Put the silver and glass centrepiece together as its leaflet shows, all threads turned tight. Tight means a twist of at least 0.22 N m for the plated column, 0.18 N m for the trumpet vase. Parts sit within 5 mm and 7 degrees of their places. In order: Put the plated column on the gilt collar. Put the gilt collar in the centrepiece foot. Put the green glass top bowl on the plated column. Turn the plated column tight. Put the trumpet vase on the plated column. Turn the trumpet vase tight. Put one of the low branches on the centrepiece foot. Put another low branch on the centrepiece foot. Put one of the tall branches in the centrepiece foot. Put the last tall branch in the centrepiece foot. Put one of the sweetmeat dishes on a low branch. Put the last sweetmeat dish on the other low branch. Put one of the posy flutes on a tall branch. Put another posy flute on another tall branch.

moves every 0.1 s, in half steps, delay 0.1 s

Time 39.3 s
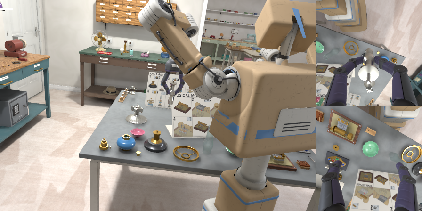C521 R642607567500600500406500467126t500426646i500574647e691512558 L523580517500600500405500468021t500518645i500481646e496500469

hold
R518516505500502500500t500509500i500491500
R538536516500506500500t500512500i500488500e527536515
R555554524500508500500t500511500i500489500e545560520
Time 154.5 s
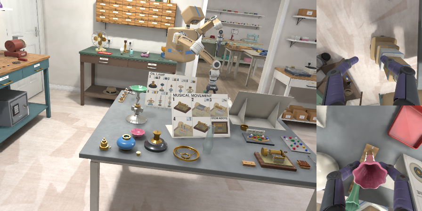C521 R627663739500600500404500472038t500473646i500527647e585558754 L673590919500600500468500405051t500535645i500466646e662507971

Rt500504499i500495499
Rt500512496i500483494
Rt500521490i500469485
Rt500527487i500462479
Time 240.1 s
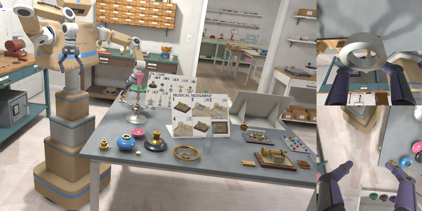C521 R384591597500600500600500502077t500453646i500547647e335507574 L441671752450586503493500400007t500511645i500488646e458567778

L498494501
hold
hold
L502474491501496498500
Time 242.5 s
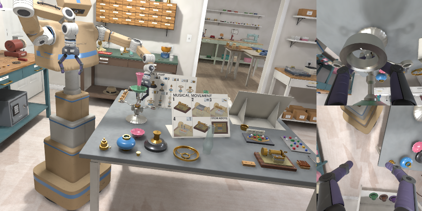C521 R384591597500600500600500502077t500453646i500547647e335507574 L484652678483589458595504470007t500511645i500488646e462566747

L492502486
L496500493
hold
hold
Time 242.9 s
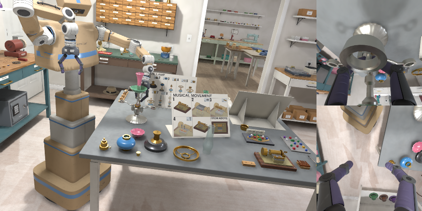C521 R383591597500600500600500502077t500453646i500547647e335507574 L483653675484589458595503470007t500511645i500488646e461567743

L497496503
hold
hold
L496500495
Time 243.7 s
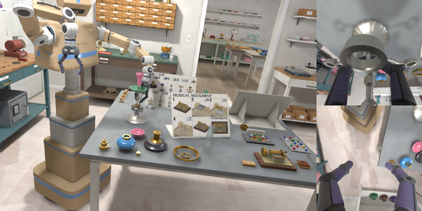C521 R384591597500600500600500502077t500453646i500547647e335507574 L482654672484589458595503470007t500511645i500488646e461568741

L498504501501500498500
L497508503
L497510503504500499500
L496510501504500499500
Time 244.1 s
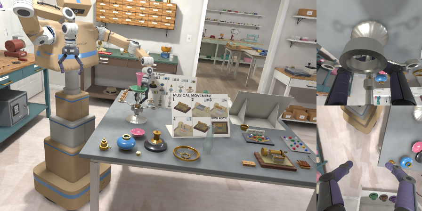C521 R383591597500600500600500502077t500453646i500547647e335507574 L482656672485590459595503470007t500511645i500488646e460568740

L496510499504500499500
L496512501504500499500
L498510501504500499500
hold
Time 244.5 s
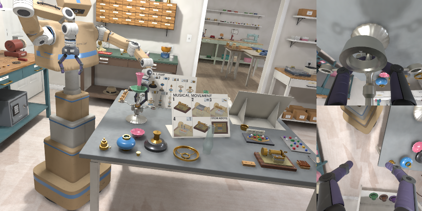C521 R384591597500600500600500502077t500453646i500547647e335507574 L482659672485591461595503470007t500511645i500488646e459570737

L497500503
hold
hold
Lt500481491i500530484
L497498503499502498500t500493498i500511496
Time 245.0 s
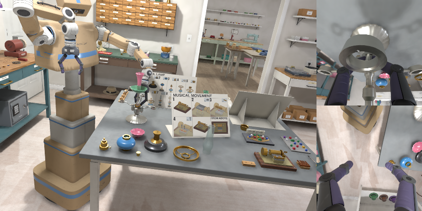C521 R383591597500600500600500502077t500453646i500547647e335507574 L482660672485591462595503470007t500511645i500488646e459570735

Lt500501500i500499500
Lt500503500i500497500
L498492507t500505500i500496500
L501480510501498502500t500518500i500483500
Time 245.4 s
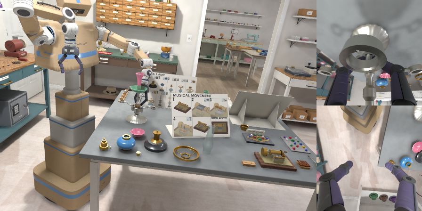C521 R383591597500600500600500502077t500453646i500547647e335507574 L482660672486591462595502470013t500515646i500485646e459570736

L503468516t500517500
L502460522t500511500i500489500
L506450527
L509442531
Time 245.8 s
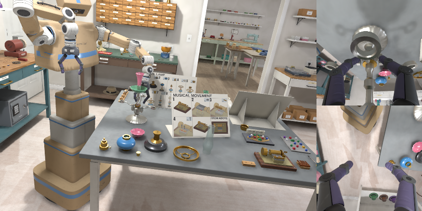C521 R383591597500600500600500502077t500453646i500547647e335507574 L483653675486591462596503471045t500531646i500470647e461567740

L504438534502500499500
L497430540504500499500
L484424546506500498500
L474416553508500498500
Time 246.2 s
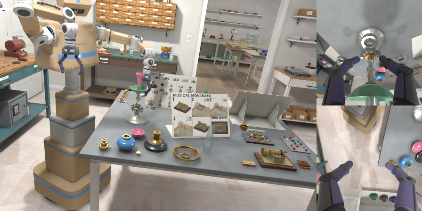C521 R384591597500600500600500502077t500453646i500547647e335507574 L484640683487592463596502471045t500531646i500470647e463560750

L466418556512500497500
L462418557513502496500e500442542
L457422559514502498500e494432537
L453426560516500497500e490424538
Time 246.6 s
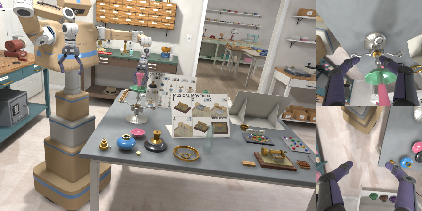C521 R384591597500600500600500502077t500453646i500547647e335507574 L478623694490595470596501471045t500531646i500470647e464549762

L448428563517500495500e484418532
L445430562518500497500e478416525
L445428562520500496500e472412519
L445428560521500494500e467412510
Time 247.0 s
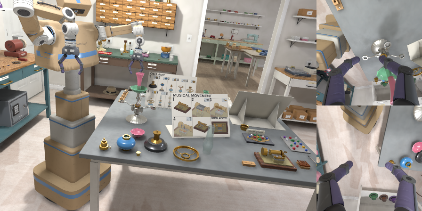C521 R384591597500600500600500502077t500453646i500547647e335507574 L467609707494598481596500472045t500531646i500470647e460533771

L445426556521500494500e460406505
L446428551522500496500e454406499
L455440540520500496500e455422490
L462454528518500497500e464440485
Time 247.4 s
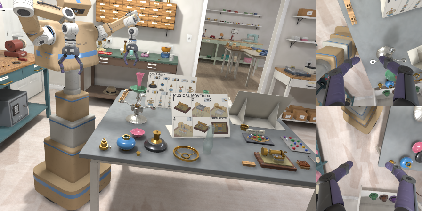C521 R383591597500600500600500502077t500453646i500547647e335507574 L456594718499600494596499472045t500531646i500470647e452515774

L477474515e479466485
L491490505504500501500
hold
hold
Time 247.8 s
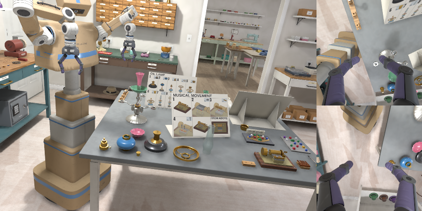C521 R384591597500600500600500502077t500453646i500547647e335507574 L453590720501600500596500472045t500531646i500470647e446506773

B500501501
B498507509
B495518525
B492531542
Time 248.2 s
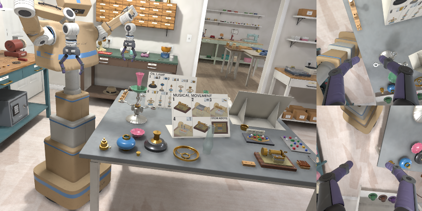C521 R386591598500600501600500504077t500453646i500547647e337507575 L453590723500600501596500474045t500531646i500470647e446506775

B489541555
B486548564
B485549566
B486548564
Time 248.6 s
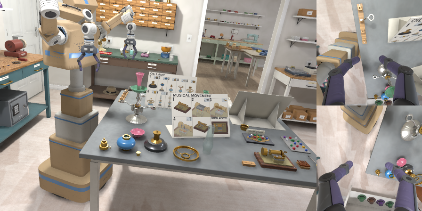C521 R405590625500600500598500520077t500453646i500547647e359507591 L451591759500600500599500490045t500531646i500470647e436507805

B488542557
B491534545
B495521527
B498509513
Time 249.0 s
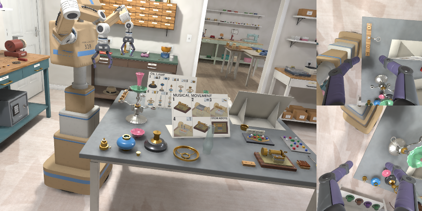C521 R418590650500600500594500534077t500453646i500547647e379507610 L444590789500600500600500505045t500531646i500470647e421506834

B499501508
B500499513
B500500521
B500500530
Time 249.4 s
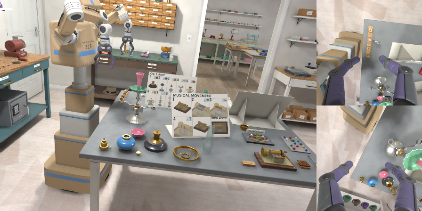C521 R421591651500600501593500538077t500453646i500547647e383507613 L441590792500600501600500508045t500531646i500470647e417506838

B500500538
B500501546
B500501553
B500500560
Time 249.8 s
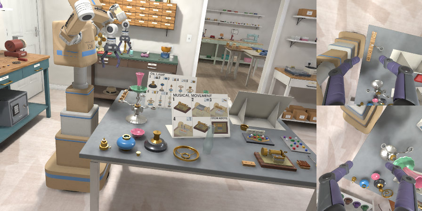C521 R430591661500600500587500548077t500453646i500547647e396507618 L434590803500600500598500520045t500531646i500470647e405506845

B500500565
B500501572
B500502576
B499502580
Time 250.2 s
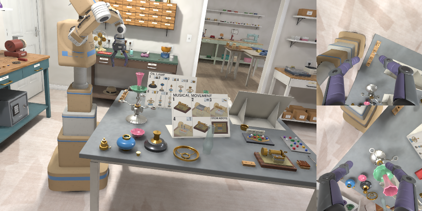C521 R443591677500600500576500565077t500453646i500547647e417507627 L419590817500600501592500539045t500531646i500470647e384506853

B499501582
B500501585
B500501587
B500502587
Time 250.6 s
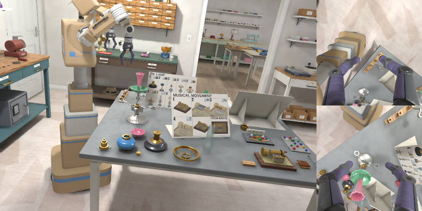C521 R454591700500600500558500581077t500453646i500547647e440507645 L396590830500600500580500560045t500531646i500470647e354506856

B500502585
B500501584
B499501583
B499501579
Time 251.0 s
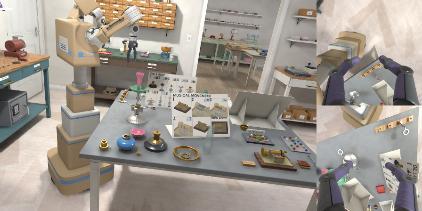C521 R459591726500600500537500593077t500453646i500547647e459507670 L371590838500600500563500578045t500531646i500470647e324506853

B500501574
B500501569
B500501565
B500501558
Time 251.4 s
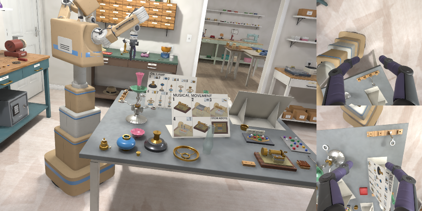C521 R458591749500600500516500599077t500453646i500547647e471507694 L349590839500600500545500589045t500531646i500470647e298506843

B500501552
B500501545
B500501537
B500501529
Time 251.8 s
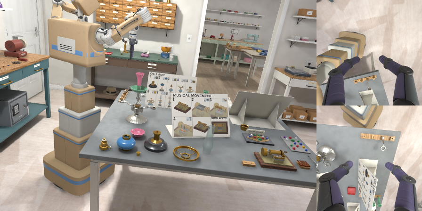C521 R454591764500600500502500600077t500453646i500547647e475507713 L333590837500600500531500595045t500531646i500470647e282506833

B500500520
B500500511
hold
hold
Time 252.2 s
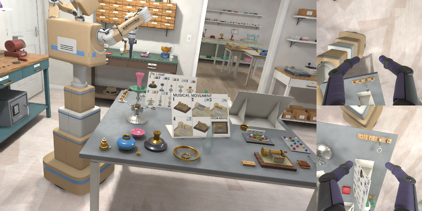C521 R453591769500600500496500600077t500453646i500547647e476507721 L328590836500600500526500596045t500531646i500470647e276506828

hold
R496508501501482502500t500510500i500491500
R495522506502464506500t500505500i500494500
R495534512503446510500t500514499i500480498
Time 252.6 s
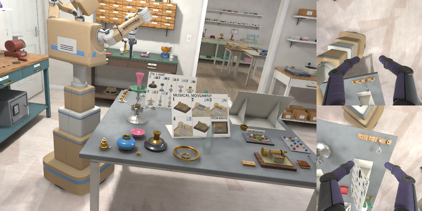C521 R452592769499600500488500599068t500458646i500543647e477508721 L328590836500600500527500596045t500531646i500470647e276506828

R494540514505436511500t500504500i500495500
R494544514507432510500t500508499i500489498
R493544512507430510500t500498501i500504501e513526515
R493544512510428512500e509524516
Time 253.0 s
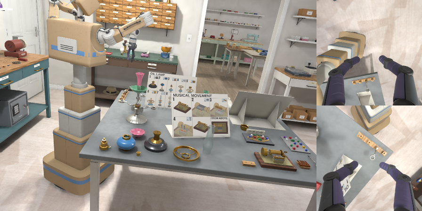C521 R451601773491600501446494584048t500466645i500531646e480513724 L328590836499600500527500596045t500531646i500470647e276506828

R492542515512430511500i500505501e513534517
R492544515514432511500t500499500e518546518
R494544514515432510500
R494544514515430510500
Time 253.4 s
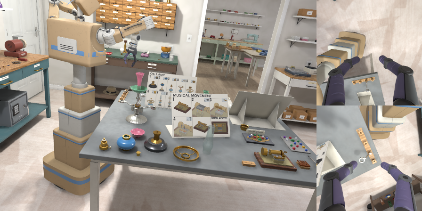C521 R450611776482598501413483546056t500463646i500536647e482520728 L328590836500600500527500596045t500531646i500470647e276506828

R491544513517430510500
R491542513520432511500e510544514
R494542514522432510500
R494544514522434510500
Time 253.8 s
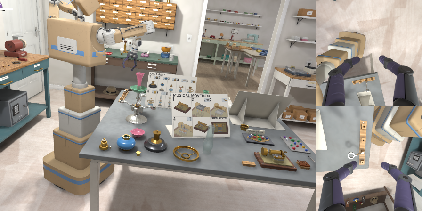C521 R448620779473596502404473497056t500463646i500536647e485528731 L328590836500600500527500596045t500531646i500470647e276506828

R494546514524432510500
R494544514526434509500e503542516
R492544515528434509500e499542519
R492544515528434509500e499540519
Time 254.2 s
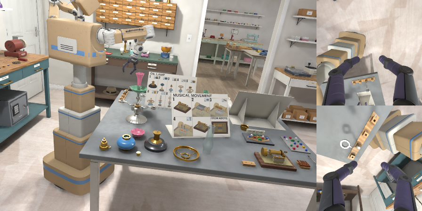C521 R447631783465593502420471448056t500463646i500536647e485536734 L328590836500600500527500596045t500531646i500470647e276506828

R494542514529434508500e499542517
R493542512532436509500
R491544513534436509500
R492544515534438509500
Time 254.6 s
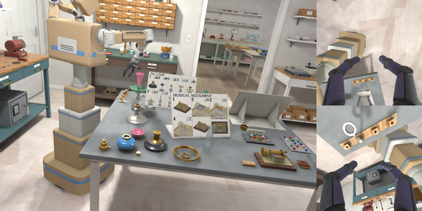C521 R445640786457590503456481412056t500463646i500536647e485545737 L328590836500600500527500596045t500531646i500470647e275506828

R494544514533442507500e494542523
R494542508524456505500
R497540503516476504500
R499530502509490502500
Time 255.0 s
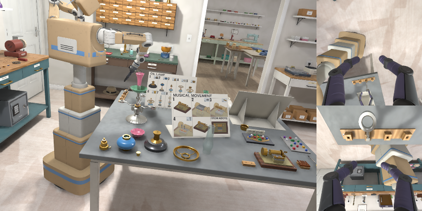C521 R444650789450587503491498400056t500463646i500536647e483552742 L328590836499600500527500596045t500531646i500470647e275506828

R500520500
R499510496
hold
hold
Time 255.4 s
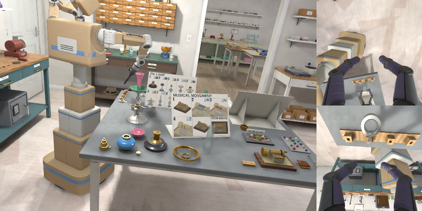C521 R444654789450587504494501400056t500463646i500536647e482556743 L328590836499600500527500596045t500531646i500470647e275506828

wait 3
R496496501
R497496503
hold
hold
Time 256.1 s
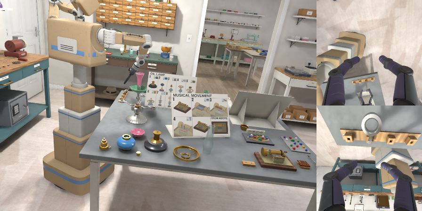C521 R443654790450587504494501400056t500463646i500536647e482556743 L328590836499600500527500596045t500531646i500470647e275506828

hold
R499518496t500511500i500489500
R499540496t500512500i500488500
R499550496t500512500i500488500
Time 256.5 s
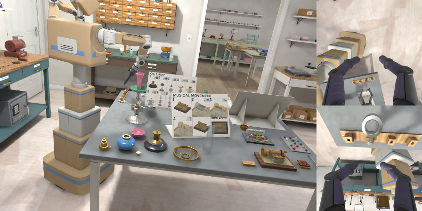C521 R443657790450587504494500400045t500469646i500531647e482557743 L328590836499600500527500596045t500531646i500470647e275506828

R499548498t500507498i500489497
R499548498499502498500t500503500i500496500
R498548499t500508498i500489497
R499542498t500499501i500501501e483542507
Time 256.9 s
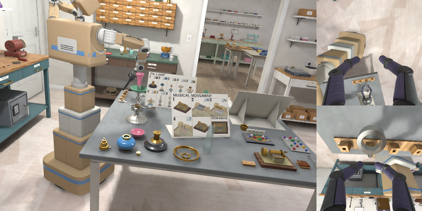C521 R444668790450587503493500400025t500478646i500520646e479564746 L328590836499600500527500596045t500531646i500470647e275506828

R499536498t500498501i500503501
R499530498
R499522498t500499500
R499512496
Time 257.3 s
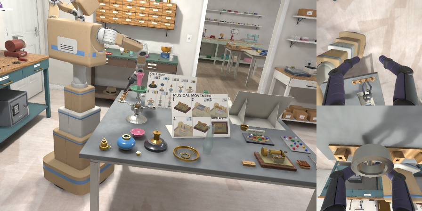C521 R443675790450587503493500400026t500478646i500521646e476572747 L328590836499600500527500596045t500531646i500470647e275506828

hold
hold
hold
Rt500505500i500495500
hold
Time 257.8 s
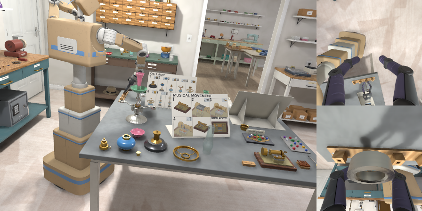C521 R443677789451587503493500400027t500478646i500521647e475573747 L328590836500600500527500596045t500531646i500470647e275506828

Rt500505500i500495500
Rt500505500i500495500
Rt500505500i500495500
Rt500505500i500495500
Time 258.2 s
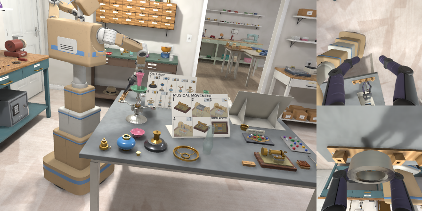C521 R443677789451587503493500400015t500484646i500516647e475573747 L328590836499600500527500596045t500531646i500470647e275506828

Rt500499500i500498500
Rt500510495i500485493
Rt500520489i500472484
Rt500527485i500462476
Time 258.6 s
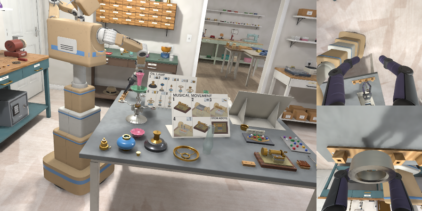C521 R443677789451587503493500400010t500487646i500513647e475573747 L328590836499600500527500596045t500531646i500470647e275506828

Ri500463476
hold
R500492500
R500484500i500462475
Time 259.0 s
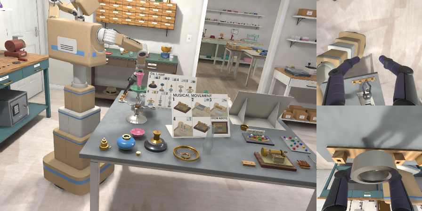C521 R443677789451587503493499400009t500488645i500513647e475573748 L328590836499600500527500596045t500531646i500470647e275506828

R499476498
R499468498
R499472498i500464477
R498476499
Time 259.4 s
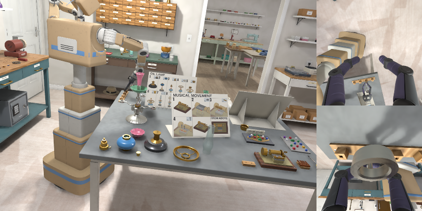C521 R444673789451587504493500400007t500488645i500512646e477570747 L328590836499600500527500596045t500531646i500470647e275506828

R499482498
hold
R499494498
R498496499
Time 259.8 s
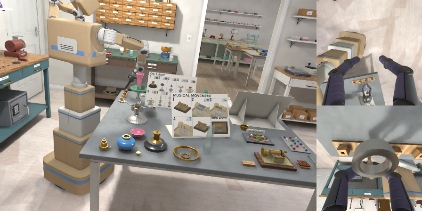C521 R444670789451587504493500400007t500488645i500512646e478568746 L328590836499600500527500596045t500531646i500470647e276506828

hold
hold
R489476491
R475454484
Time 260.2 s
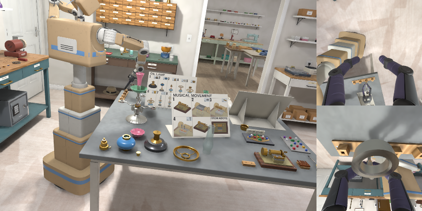C521 R443670789451587503493500400007t500488645i500512646e478568746 L328590836499600500527500596045t500531646i500470647e275506828

R455438474
R436434465
R426432459
R422432460501500502500
